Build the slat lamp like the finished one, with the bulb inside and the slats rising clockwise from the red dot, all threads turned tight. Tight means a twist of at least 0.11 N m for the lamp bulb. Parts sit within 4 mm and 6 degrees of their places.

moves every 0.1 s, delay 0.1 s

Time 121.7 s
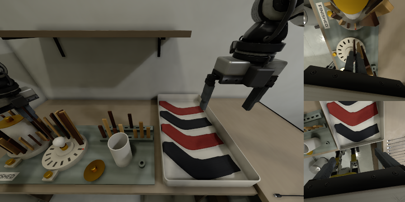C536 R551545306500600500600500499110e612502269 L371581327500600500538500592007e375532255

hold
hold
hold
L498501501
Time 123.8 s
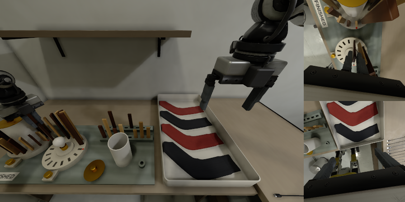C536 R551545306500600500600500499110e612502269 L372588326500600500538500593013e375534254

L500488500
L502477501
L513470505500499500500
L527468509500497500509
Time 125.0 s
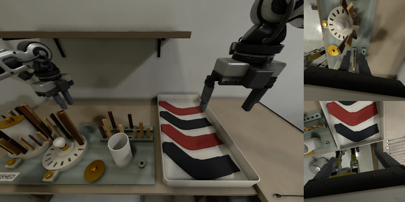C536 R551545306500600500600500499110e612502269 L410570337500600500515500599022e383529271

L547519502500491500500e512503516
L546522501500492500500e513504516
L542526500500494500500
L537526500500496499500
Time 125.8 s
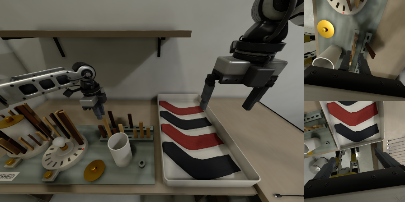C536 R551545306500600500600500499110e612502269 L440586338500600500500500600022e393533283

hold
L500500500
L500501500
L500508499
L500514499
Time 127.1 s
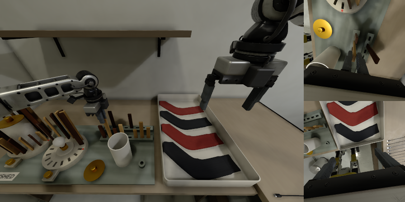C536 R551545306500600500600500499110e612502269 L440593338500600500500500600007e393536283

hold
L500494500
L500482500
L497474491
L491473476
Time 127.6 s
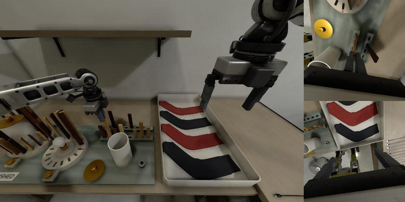C536 R551545306500600500600500499110e612502269 L440590338500600500500500600007e393535283

L481478466
L471485464
L462492467
L456494471
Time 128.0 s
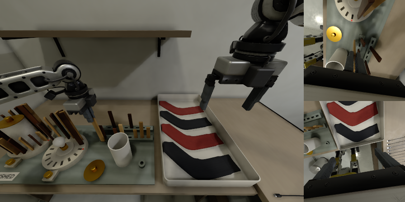C536 R551545306500600500600500499110e612502269 L433581326500600501499499600007e384532273

L453494475
L452495478
L451496482
L450496484
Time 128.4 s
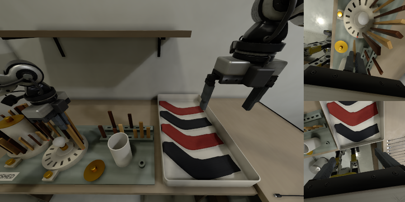C536 R551545306500600500600500499110e612502269 L413578315501600500500500600007e375532254

L448497487
L448499492
L449502500
L452507510
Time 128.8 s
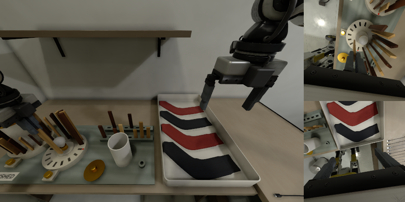C536 R551545306500600500600500499110e612502269 L392577309501600500500500600007e372533240

L460512517
L472515521
L483514519
L491511516e502499515
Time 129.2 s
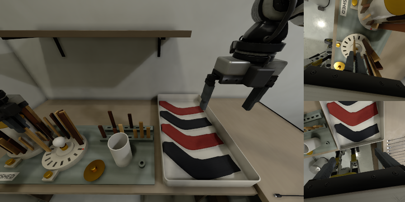C536 R551545306500600500600500499110e612502269 L374581314501600500499500600007e372533243

L496507510e501498510
L499503505e500499505
L500501501e499500501
Le500500500
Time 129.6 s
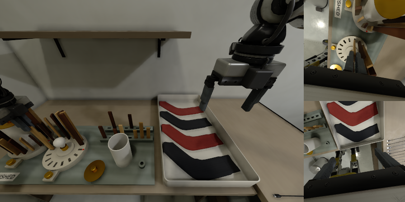C536 R551546306500600500600500499110e612502269 L372585319500600500500500600007e373534247

hold
L499501500
L497501500
L496502500
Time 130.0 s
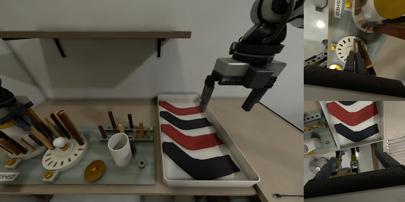C536 R551545306500600500600500499110e612502269 L371585319500600500500500600007e373534247

L498503500
L500505500
L500508500
L500507500
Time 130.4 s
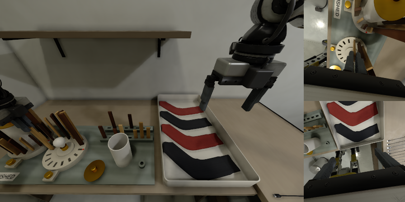C536 R551545306500600500600500499110e612502269 L371587319500600500499500600007e373534247

hold
hold
L500500500
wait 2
L500503500
L500508500
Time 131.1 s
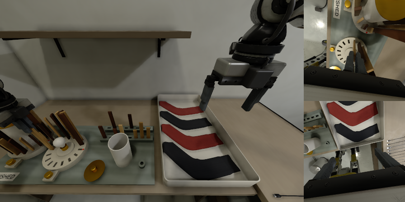C536 R551545306500600500600500499110e612502269 L371589319500600500500500600007e373534247

L500509500
L500505500500500500510
L500501500500500500506
hold
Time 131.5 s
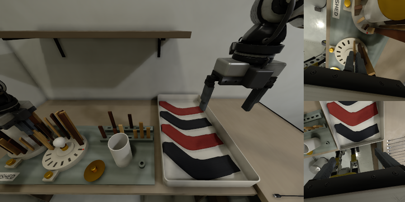C536 R551545306500600500600500499110e612502269 L371591319500600500500500600015e373535247

L500492500
L501479501
L509469508
L521467519500500500509
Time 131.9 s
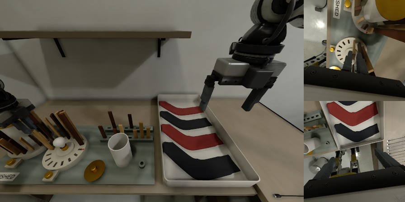C536 R551545306500600500600500499110e612502269 L371587319500600500499500600013e373534247

Re500501500 L532470529e510492532
L538476534
L541482534
L544488533
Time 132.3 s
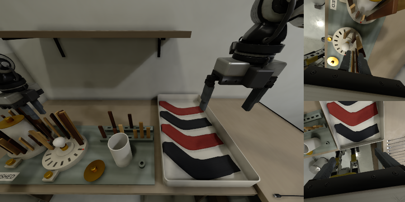C536 R551545306500600500600500499110e612502269 L382575330500600500500500600022e377531259

L547494531
L549500528
L550507524
L550513521
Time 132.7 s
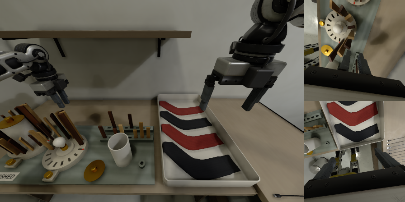C536 R551545306500600500600500499110e612502269 L402572343500600500499500600022e385530274

L550517518
L550520515
L549523513
L546525512e524507520
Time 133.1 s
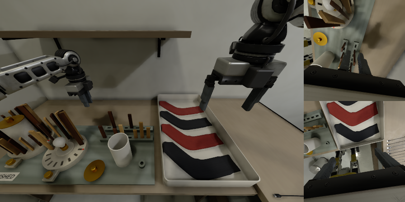C536 R551545306500600500600500499110e612502269 L424578351500600500499500600022e395532286

L537523509e521506516
L523520505
L510513502
L503506501
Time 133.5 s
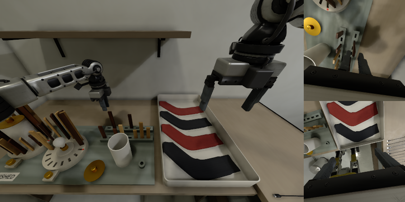C536 R551545306500600500600500499110e612502269 L439588355500600500500500600022e404535293

hold
L500500500
hold
L500504500
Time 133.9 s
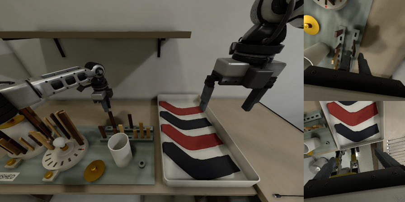C536 R551545306500600500600500499110e612502269 L440590356500600500499500600022e404536293

L500512500
L500516500
L500516499
L500510500500501500500
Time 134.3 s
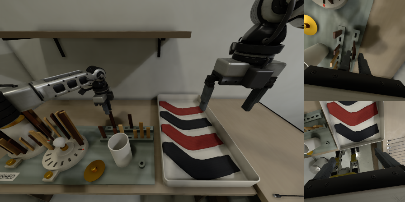C536 R551545306500600500600500499110e612502269 L440595356500600500499500600022e404538293

hold
hold
L500500499500500500478
hold
L500500500
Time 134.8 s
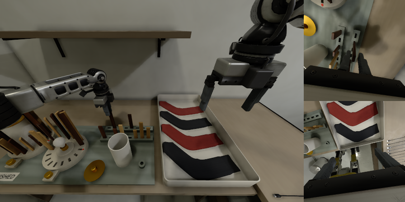C536 R551545306500600500600500499110e612502269 L440596356500600500500500600022e404539293

hold
hold
L500492500
L500478500
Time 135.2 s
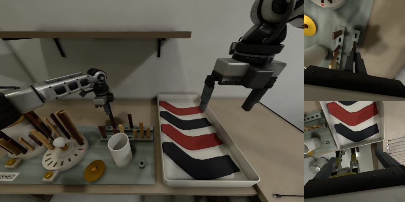C536 R551545306500600500600500499110e612502269 L440596356500600500500500600007e404539293

L488472494500498500500
L470475483500496500500
L460482472500493500500
L460486463500491500500
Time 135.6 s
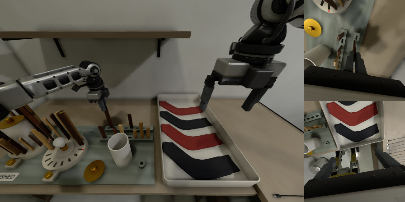C536 R551545306500600500600500499110e612502269 L434587352500600500497500600007e399535289

L468489456499490500500
L476491450499490500500
L480492448499490500500
L479492447499490500500
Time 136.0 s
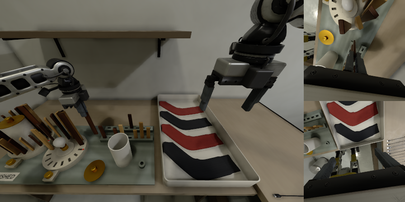C536 R551545306500600500600500499110e612502269 L420582334500600501484499599007e384534272

L473492452499491500500
L463493459499491500500
L454495469499492500500
L449499478499493500500
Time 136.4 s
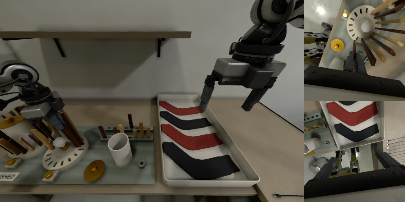C536 R551545306500600500600500499110e612502269 L409578314500600500470500595007e374533251

L446504488500495500500
L446510497500496500500
L452516504
L462519509
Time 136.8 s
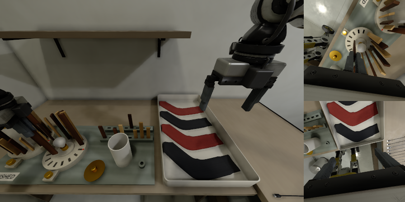C536 R551545306500600500600500499110e612502269 L386580308501600500462500593007e372533238

L474517511
L483514510
L491509507
hold
